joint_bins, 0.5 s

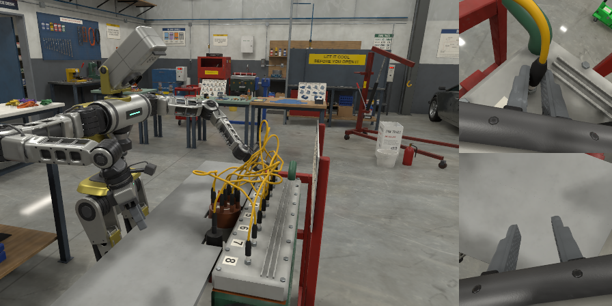R joints 96 95 -98 104 -82 71 154, 388 -454 177, 29 19 -94, 56 -83 0, 40. L joints 84 38 -122 76 23 -56 115, 640 352 74, 73 44 -52, 53 -85 2, 16. Torso joints 468. Base. Camera 829 -1160 610, -26 92 -28, 96 27 2

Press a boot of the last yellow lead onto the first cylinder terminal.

128 129 128 129 128 128 128 93 133 132 130 136 130 124 124 0 128 128 128 128
